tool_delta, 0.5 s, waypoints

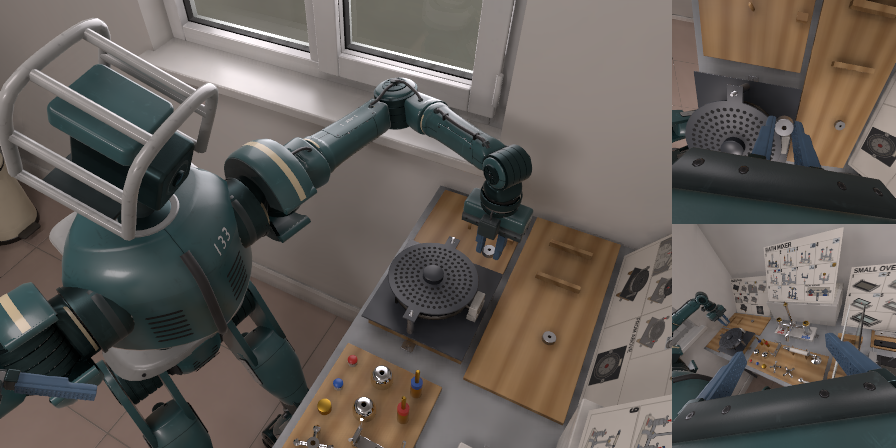R -288 536 206, 88 47 8, 4 10 -99, 110. L 243 841 692, 0 100 0, 83 0 -55, 24. Base. Camera 994, -4 74 68, 100 6 0

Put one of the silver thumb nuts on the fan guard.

R500500500 L508462500500499436477
